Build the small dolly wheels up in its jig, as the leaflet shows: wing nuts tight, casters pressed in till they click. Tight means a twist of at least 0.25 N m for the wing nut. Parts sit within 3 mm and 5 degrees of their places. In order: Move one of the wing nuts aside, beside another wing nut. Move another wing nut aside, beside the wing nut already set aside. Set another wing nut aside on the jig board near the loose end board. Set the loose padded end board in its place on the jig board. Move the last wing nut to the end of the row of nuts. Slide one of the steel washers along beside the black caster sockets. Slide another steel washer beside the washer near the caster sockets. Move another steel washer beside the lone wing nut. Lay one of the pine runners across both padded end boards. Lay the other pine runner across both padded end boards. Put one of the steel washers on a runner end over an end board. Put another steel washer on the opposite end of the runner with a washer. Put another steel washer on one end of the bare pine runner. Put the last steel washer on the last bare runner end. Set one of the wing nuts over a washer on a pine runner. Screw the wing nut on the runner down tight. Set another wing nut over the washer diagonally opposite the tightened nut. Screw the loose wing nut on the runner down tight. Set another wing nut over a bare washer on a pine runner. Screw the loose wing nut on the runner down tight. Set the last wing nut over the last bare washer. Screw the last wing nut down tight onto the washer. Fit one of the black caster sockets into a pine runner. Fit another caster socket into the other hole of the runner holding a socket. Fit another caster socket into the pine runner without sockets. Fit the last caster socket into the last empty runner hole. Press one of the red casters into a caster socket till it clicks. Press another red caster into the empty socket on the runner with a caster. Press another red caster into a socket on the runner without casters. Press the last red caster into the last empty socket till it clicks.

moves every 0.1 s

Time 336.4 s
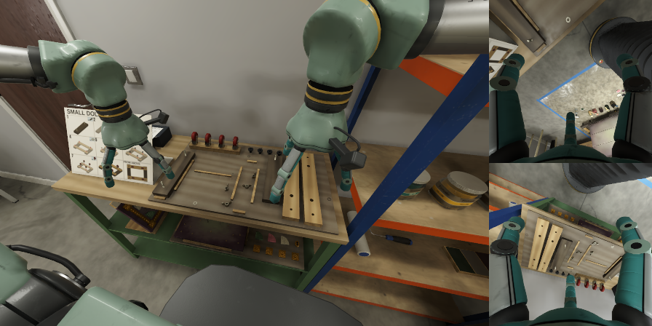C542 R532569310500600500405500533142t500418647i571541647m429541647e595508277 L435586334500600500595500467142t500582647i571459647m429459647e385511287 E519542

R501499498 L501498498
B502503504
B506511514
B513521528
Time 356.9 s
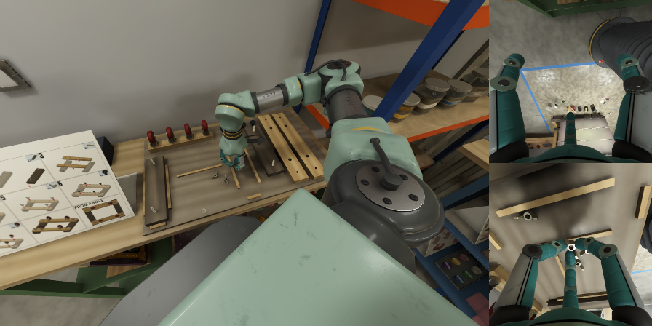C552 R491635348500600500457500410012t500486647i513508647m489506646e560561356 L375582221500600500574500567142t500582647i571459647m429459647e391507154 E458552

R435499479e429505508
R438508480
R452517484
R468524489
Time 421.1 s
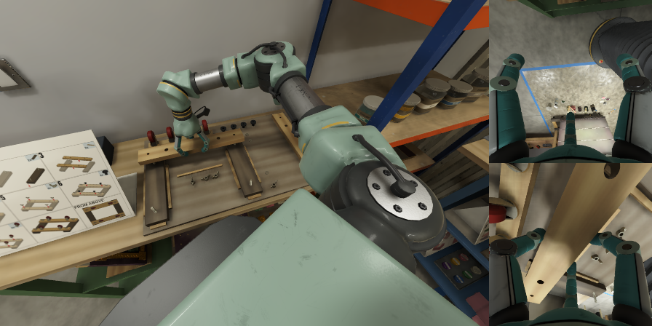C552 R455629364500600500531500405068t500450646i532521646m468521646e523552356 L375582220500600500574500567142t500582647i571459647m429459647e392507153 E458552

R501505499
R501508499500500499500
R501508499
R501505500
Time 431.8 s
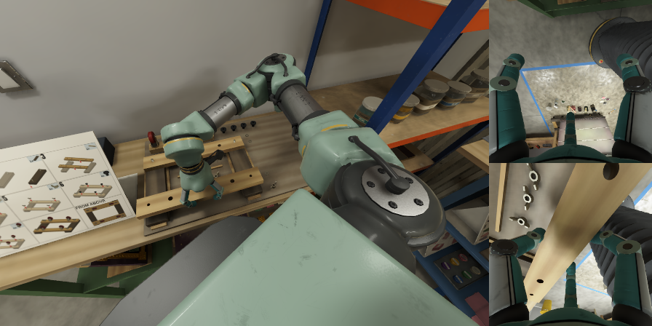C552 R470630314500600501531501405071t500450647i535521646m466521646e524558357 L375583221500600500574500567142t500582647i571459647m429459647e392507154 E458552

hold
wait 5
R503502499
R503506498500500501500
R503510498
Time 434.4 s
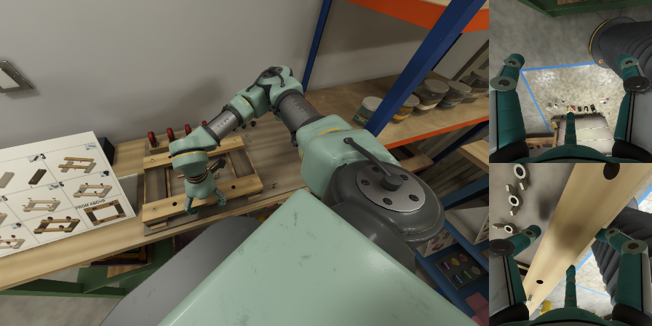C552 R471640314500600501531501405089t500442647i542525646m458525647e525565356 L375583221500600500574500567142t500582647i571459647m429459647e392507154 E458552

Rt500503500
R502498499
R501490500
R501480500
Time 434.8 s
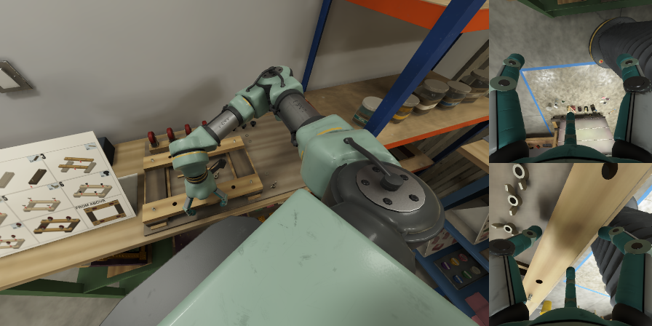C552 R471640314500600501531501405095t500443647i548528646m452528646e525565356 L375583221500600500574500567142t500582647i571459647m429459647e392507154 E458552

R501474500
R502475499
R501483500
hold
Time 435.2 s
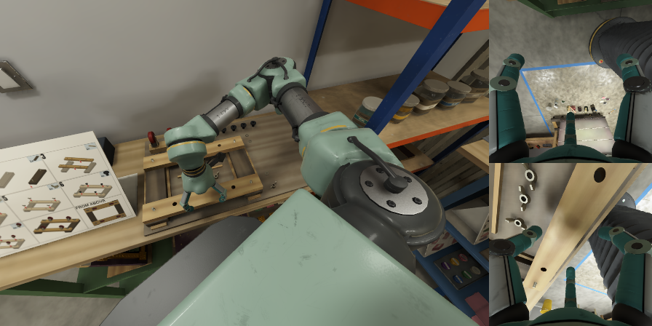C552 R471632314499600501531501405095t500443647i548528646m452528646e525560357 L375583221500600500574500567142t500582647i571459647m429459647e392507154 E458552

hold
hold
Ri501500501
Rt500497501i504502501m496502501
Rt500488502i511506502m488506502
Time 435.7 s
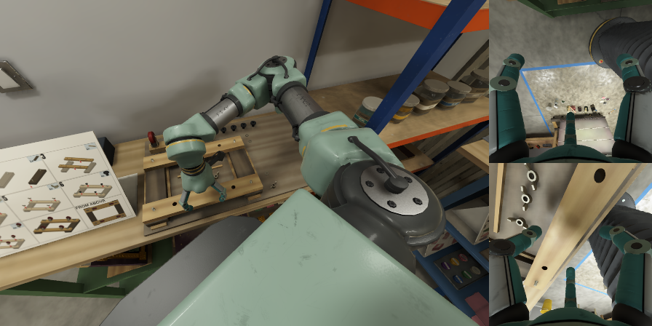C552 R471631314500600501531501405100t500442647i550529647m450529647e525560357 L375583221500600500574500567142t500582647i571459647m429459647e392507154 E458552

Rt500483501i518510501m482510501
Rt500479499i518510499m482510499
Rt500486498i512507498m488507498
hold
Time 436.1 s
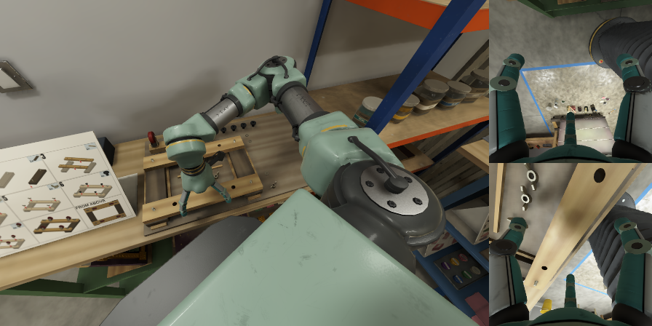C552 R471631314500600501531501405142t500419647i569540647m431540647e525560357 L375583221500600500574500567142t500582647i571459647m429459647e392507154 E458552

hold
hold
R507491503500498500500t500505500i496498500m504498500
R515485507500495500500t500513500i489494500m511494500
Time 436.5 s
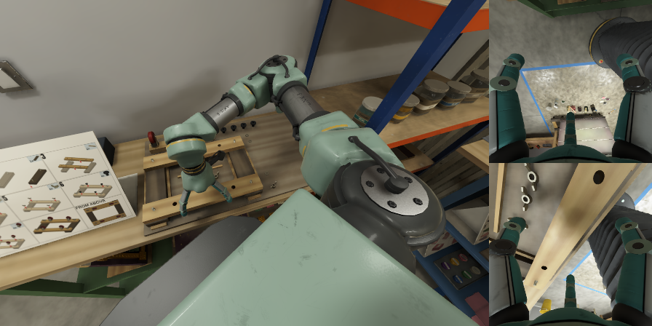C552 R472630315500600501532501405141t500422647i568539647m432539647e526559357 L375583221500600500574500567142t500582647i571459647m429459647e392507154 E458552

R531487517500490500500t500512500i490494500m511494500e537483505
R547495526500484500500t500509500i490494500m510494500e558484505
R561502534500480500500t500506500i490494500m510494500
R567505538500477500500t500505500i490494500m510494500
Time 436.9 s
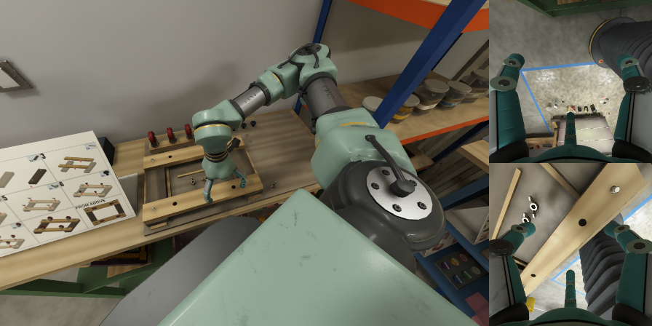C552 R488628324500600501550501413111t500434647i554531647m446531647e544554358 L375583221500600500574500567142t500582647i571459647m429459647e392507154 E458552

R569505539500476500500t500505500i490494500m510494500
R569506539500476500500t500506500i490494500m510494500
R569506539500475500500t500508500i490494500m510494500
R569506540500475499500t500509500i490494498m510494498
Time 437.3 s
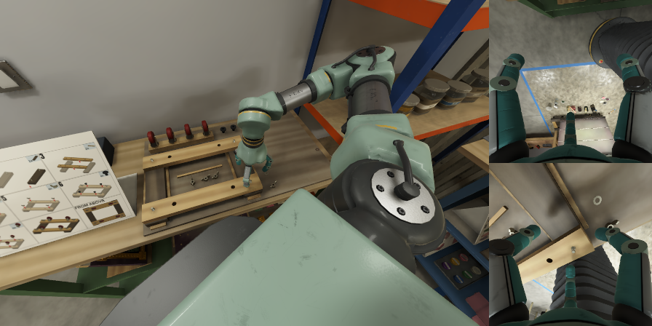C552 R511631338499600500573501432087t500443647i542524647m458524647e575552351 L375583221500600500574500567142t500582647i571459647m429459647e391507154 E458552

R570506540501475499500t500509500i490494494m510494494
R569506539501475499500t500509500i490494490m510494490
R570507539501475500500t500508499i489494488m511494488
R569506539500475500500t500511494i490494491m510494491
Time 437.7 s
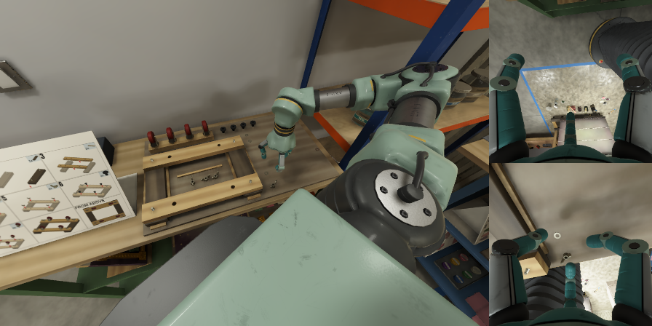C552 R536633352499600500590501456058t500454646i528516635m472516635e600555336 L375583221500600500574500567142t500582647i571459647m429459647e391507154 E458552

R569506539500475499500t500512490i491495495m509495495
R569506539501475499500t500512489i491495499m509495499
R569506539501475499500t500512491i495497500m504498500e521507473
R568506539501475500500t500509495i496498500m504498500
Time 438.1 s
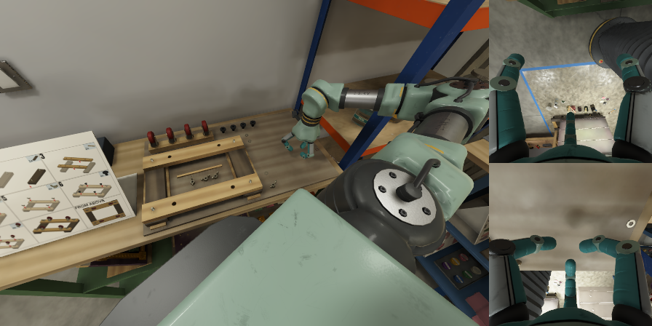C552 R560636366500600500599500484035t500470634i520511633m480512633e611558323 L375583221500600500574500567142t500582647i571459647m429459647e391507154 E458552

R565505537500476500500t500507498
R561505534500477499500t500505499
R549503528501481499500t500505500
R536502520501486499500
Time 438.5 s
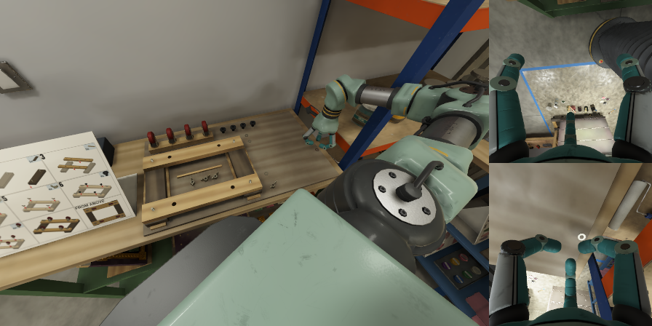C552 R580638377500600500600500510028t500477633i518511633m482511632e614558320 L375583221500600500574500567142t500582647i571459647m429459647e391507154 E458552

R520500511501492500500t500504499i497498499m503498499
Rt500502500i500499500m500500501
Ri501500500m499500500
hold
Ri501501500
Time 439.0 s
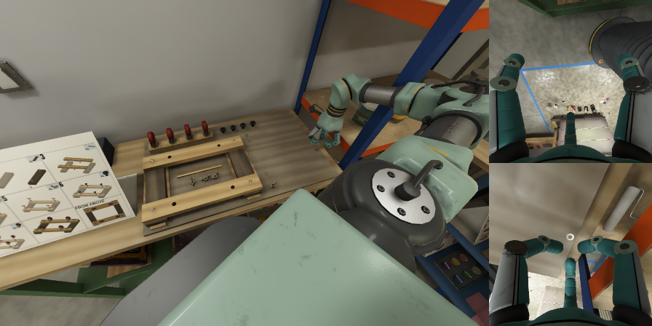C552 R584639380500600500599500514026t500479633i518510632m482510632e614558320 L375583221500600500574500567142t500582647i571459647m429459647e391507154 E458552

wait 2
R500499498
R499499498
hold
R499498498
hold
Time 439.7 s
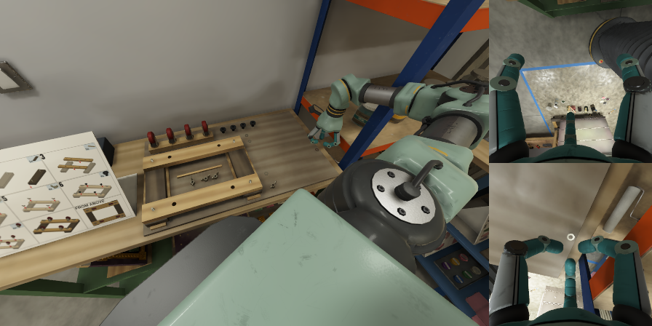C552 R583639379500600500599500514026t500479633i519511632m482510632e614558320 L375583221500600500574500567142t500582647i571459647m429459647e391507154 E458552

hold
hold
R501507498
R501517498
R501526498e494503507
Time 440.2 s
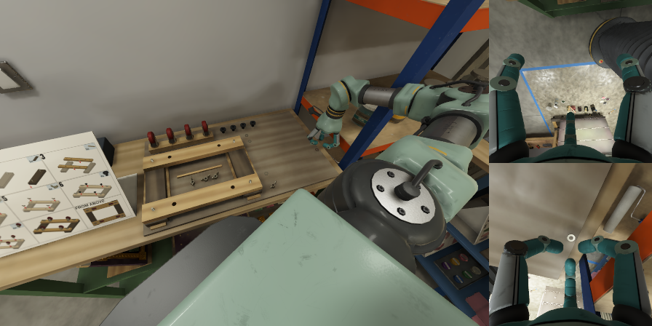C552 R584641379500600500599500514026t500479633i519511632m482510632e614558320 L375583221500600500574500567142t500582647i571459647m429459647e391507154 E458552

R500529499e492504510
R500524499
R500517499
R500508499
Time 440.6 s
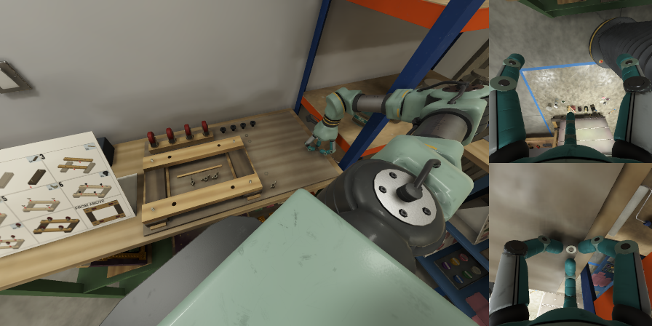C552 R583650379500600500599500514026t500479633i519511632m482510632e611559323 L375583221500600500574500567142t500582647i571459647m429459647e391507154 E458552

hold
Rm500500501
Rt500503501i497498501m503498501
Rt500504501m504498501
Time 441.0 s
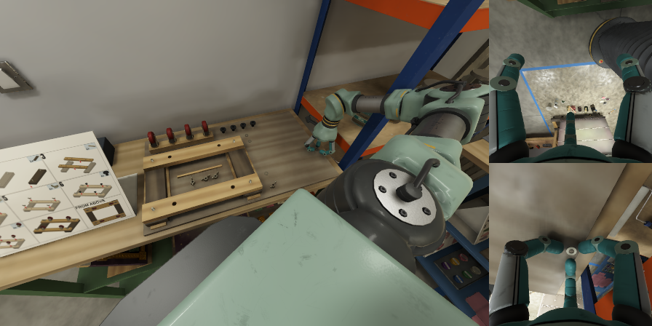C552 R583651379500600500599500514024t500481633i518511632m482510632e611559324 L375583221500600500574500567142t500582647i571459647m429459647e391507154 E458552

Rt500504500i496498500
Rt500504500i496497500m504497500
Rt500504500i496497500m504497500
Ri496497500m504497500
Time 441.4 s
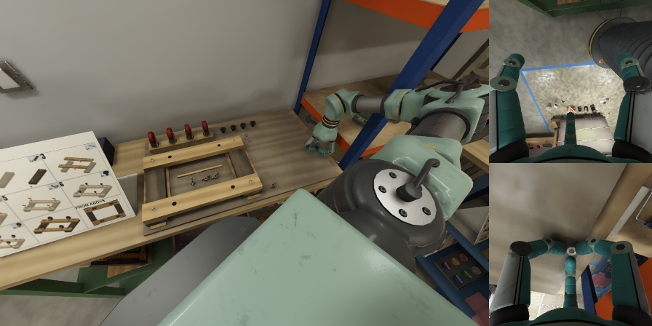C552 R583651379500600500599500514016t500485632i514508632m486508632e611559324 L375583221500600500574500567142t500582647i571459647m429459647e391507155 E458552

Rt500504500i496498500m504498500
Rt500504500i496498500m504498500
Rt500504500i496498500m504498500
Rt500502500i498499500m502499500
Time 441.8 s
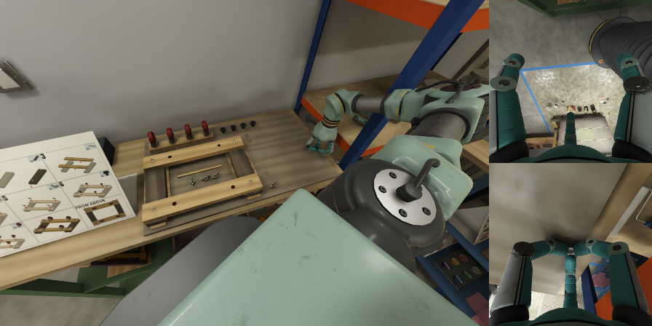C552 R583651380500600500599500514010t500488633i511507633m488507633e611559324 L375583221500600500574500567142t500582647i571459647m429459647e391507155 E458552

Rt500501499i498498498m503498498
Rt500502497i495497496m505497496
hold
Rt500503498
Ri496498498m504498498
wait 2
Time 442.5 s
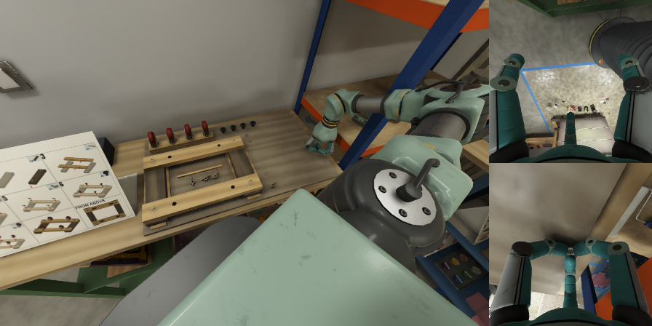C552 R583651379500600500599500514010t500487632i511506632m488506632e611559324 L375583221500600500574500567142t500582647i571459647m429459647e391507154 E458552

R500490498
R497479496
R486471489
R472470480
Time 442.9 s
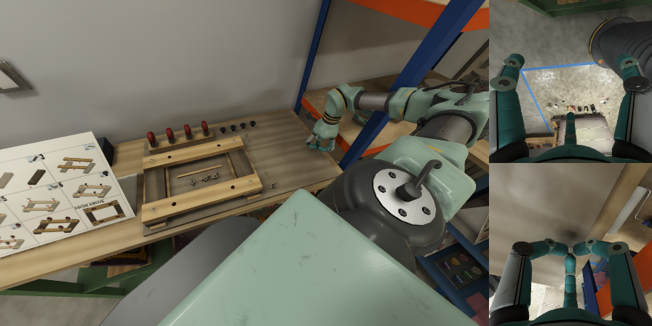C552 R581645377500600500599500514010t500488632i511506632m488507632e613558321 L375583221500600500574500567142t500582647i571459647m429459647e391507154 E458552

R456477469
R445483463
R439488459
R438490458
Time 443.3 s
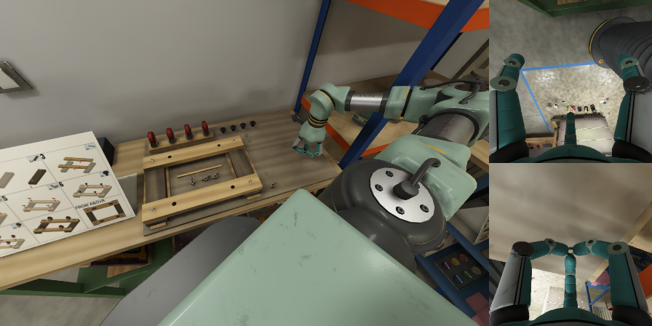C552 R562639365500600500599500514010t500488632i511506632m488507632e613557321 L375583221500600500574500567142t500582647i571459647m429459647e391507154 E458552

R438491459
R439491458
R439491458
R439491458
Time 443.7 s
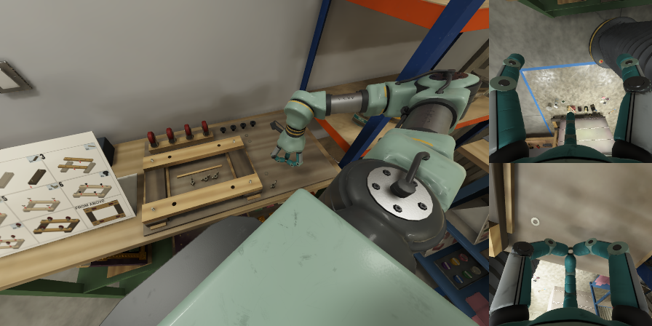C552 R540636351500600501599500514010t500488632i511506632m488507632e606556330 L375583221500600500574500567142t500582647i571459647m429459647e391507154 E458552

R438491458e453494543
R439491459e444492545
R442491461
R448492464
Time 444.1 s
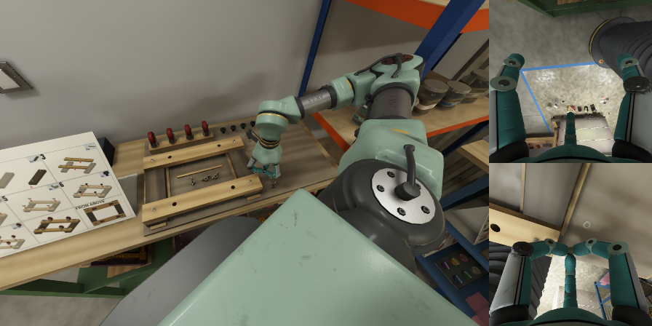C552 R521634339500600501599500515010t500488632i511506632m488507632e588554345 L375583221500600500574500567142t500582647i571459647m429459647e391507154 E458552

R459493470
R470495478
R484497488
R493498495
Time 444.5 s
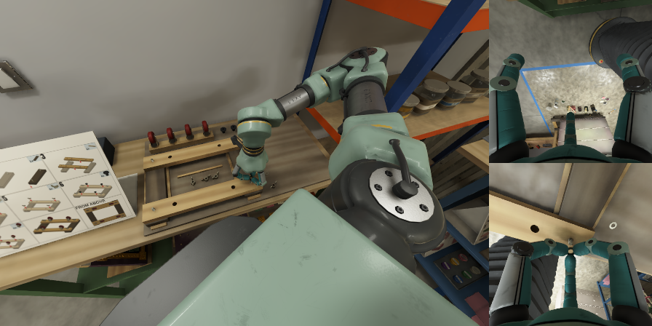C552 R509632330500600500599500514010t500488632i511506632m488507632e573554352 L375583221500600500574500567142t500582647i571459647m429459647e392507154 E458552

hold
hold
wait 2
R501499499
R502499499
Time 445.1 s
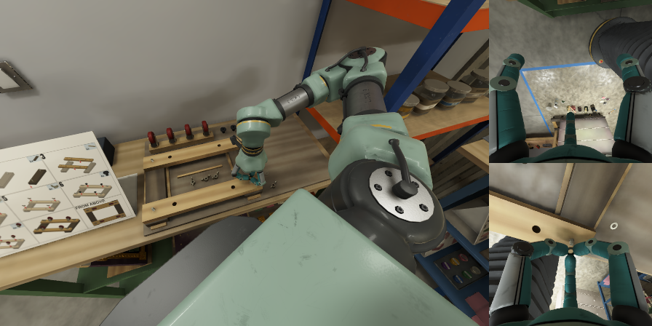C552 R508632330500600500599500514010t500488632i511506632m488507632e572554352 L375583221500600500574500567142t500582647i571459647m429459647e391507154 E458552

hold
hold
hold
R501499500
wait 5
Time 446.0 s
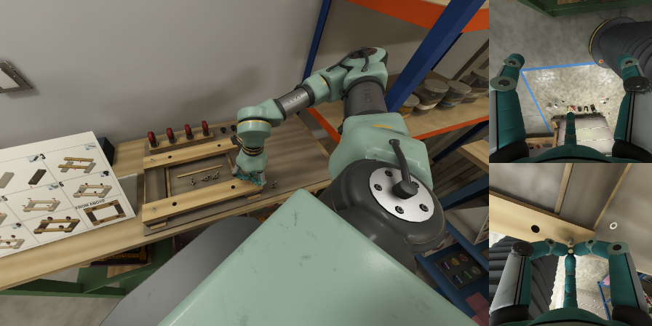C552 R509632330500600500599500514010t500488632i511506632m488507632e573554352 L375583221500600500574500567142t500582647i571459647m429459647e391507154 E458552

Rt500502499i495498497m505498497
hold
R501502500
R500509500
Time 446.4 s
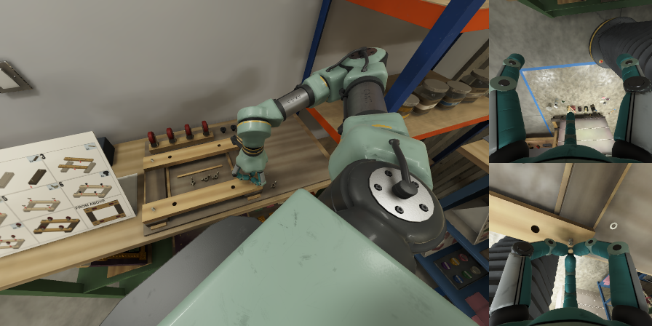C552 R509633330500600500599500514010t500488632i511506632m488506632e573554352 L375583221500600500574500567142t500582647i571459647m429459647e391507154 E458552

R500514501
R500515500
R501511500
hold
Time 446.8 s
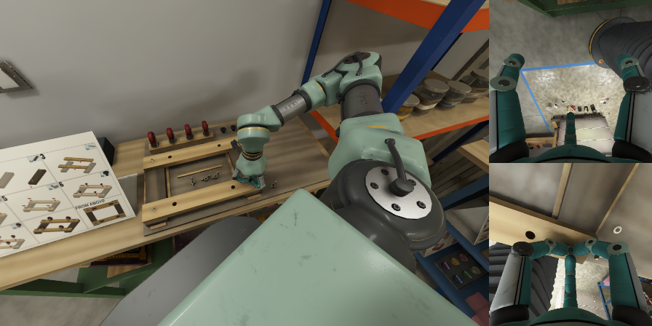C552 R508638330500600500599500514010t500488632i511506632m488506632e572556352 L375583221500600500574500567142t500582647i571459647m429459647e391507154 E458552

hold
hold
R500501499
R500503499i496498497m504498497
Rt500501500i499499499m501499499
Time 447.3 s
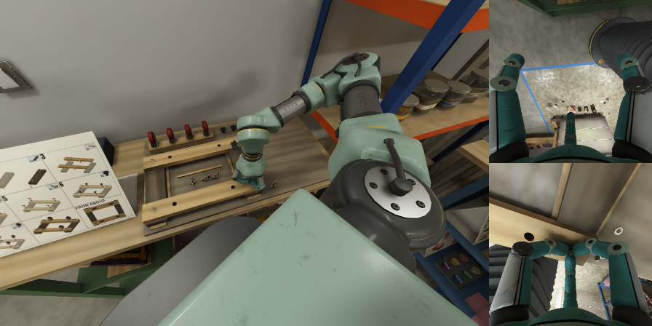C552 R508639331500600500599500514010t500487632i511506632m488506632e571557353 L375583221500600500574500567142t500582647i571459647m429459647e391507154 E458552

Rt500499500i501500500m499500500
Rt500498500i502501500m498501500
R501499499t500496500i503502500m497502500
Rt500494500i505503500m495503500
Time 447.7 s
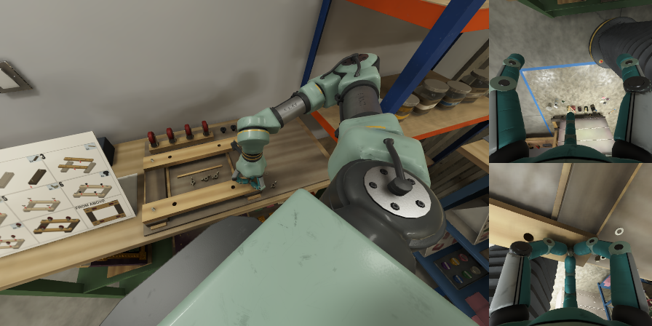C552 R508639330500600500599500514015t500485633i513507632m486507632e571557353 L375583221500600500574500567142t500582647i571459647m429459647e391507154 E458552

Rt500495500
Ri503502500
hold
hold
R501497500
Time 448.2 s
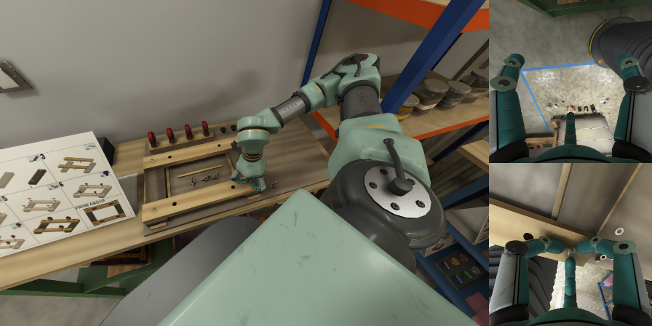C552 R508639330500600500599500514023t500481632i517510632m483509632e571557353 L375583221500600500574500567142t500582647i571459647m429459647e391507154 E458552

R501488500
R502476501500502500500t500498500i501501500m499501500
R507465505500510500500
R514462513500521500500t500499500
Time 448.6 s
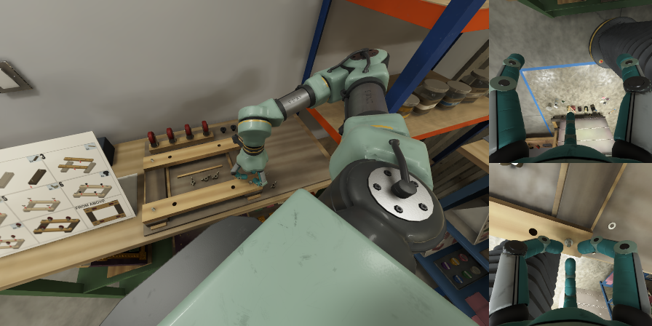C552 R510631332500600500600500508025t500479632i518510632m482510632e574554352 L375583221500600500574500567142t500582647i571459647m429459647e391507154 E458552

R525472524500537500500
R533489533500549500500
R537511536500554500500
R535527533500549499500
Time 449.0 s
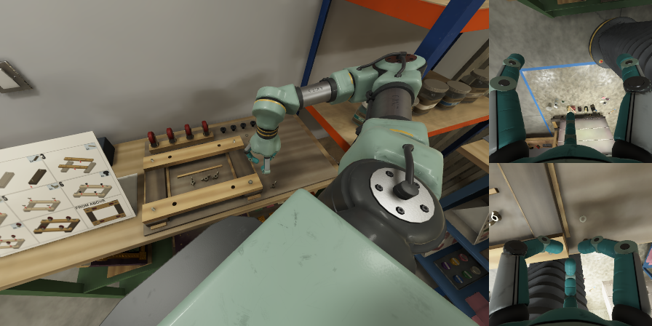C552 R520628343499600500588500453026t500479632i518511632m482510632e588554345 L375583221500600500574500567142t500582647i571459647m429459647e391507154 E458552

R524533522500534499500
R513531512500519500500e502505499
R504520504
R501508500501502500500
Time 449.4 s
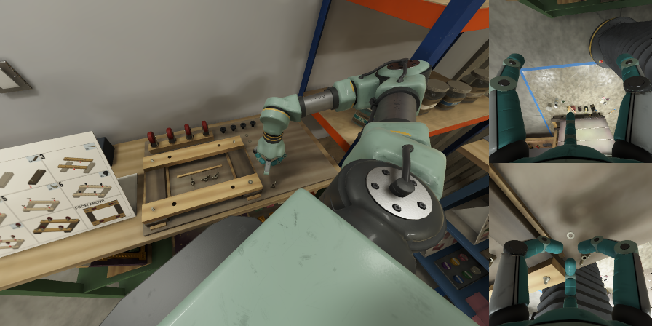C552 R525638347500600499575500433026t500479632i518511632m482510632e591556342 L375583221500600500574500567142t500582647i571459647m429459647e391507154 E458552

hold
hold
R501499499
R501501500
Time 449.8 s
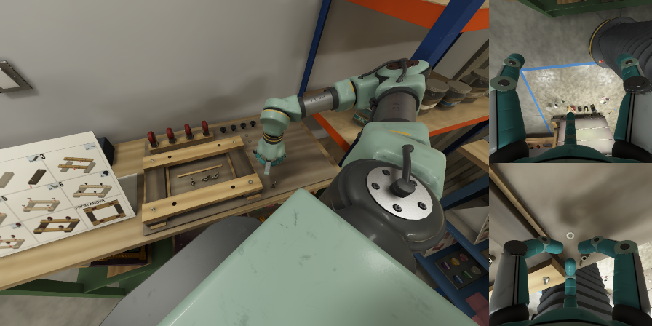C552 R525638347500600500574500433026t500479632i518511632m482510632e591556342 L375583221500600500574500567142t500582647i571459647m429459647e391507154 E458552

R501508499
R500517499
R500525498
R501529499
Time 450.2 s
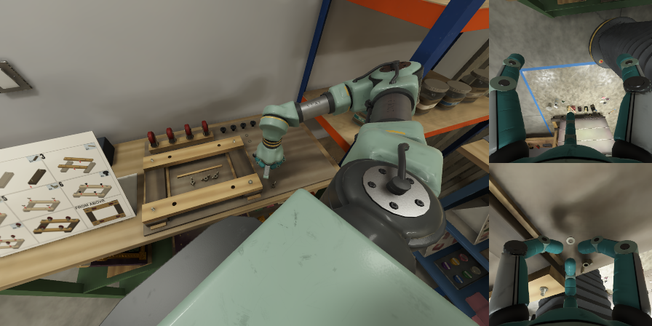C552 R525644347500600500575500433026t500479632i518511632m482510632e590557343 L375583221500600500574500567142t500582647i571459647m429459647e391507154 E458552

R501525499
R501518499
R501509499
hold
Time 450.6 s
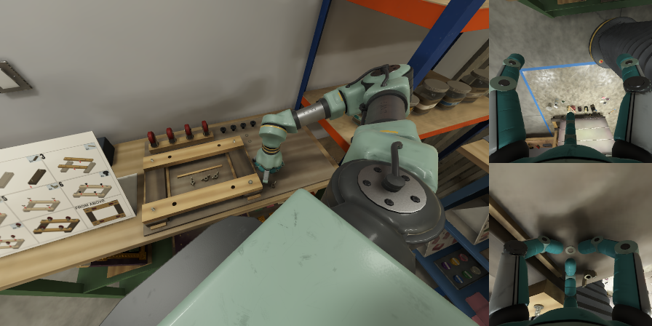C552 R525651347500600500575500433026t500479632i518511632m482510632e588560345 L375583221500600500574500567142t500582647i571459647m429459647e391507154 E458552

Rt500504501i497498501m503498501
hold
Rt500505501i496498501m504498501
Rt500504500i496498500m504498500
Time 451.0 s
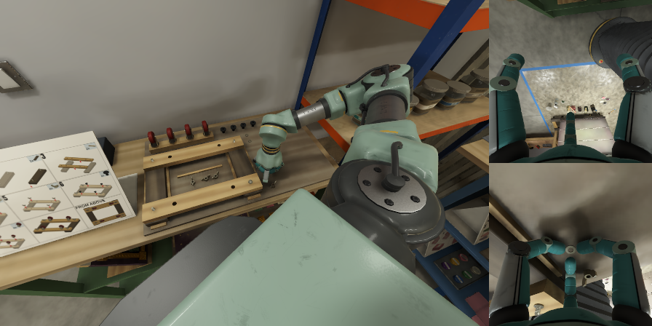C552 R525651347500600500575500433020t500483633i516509633m484509633e588560345 L375583221500600500574500567142t500582647i571459647m429459647e391507154 E458552

Rt500504500i496497500m504497500
Rt500504500i496497500m504497500
Rt500504500i496497500m504497500
Rt500504500i496498500m504498500
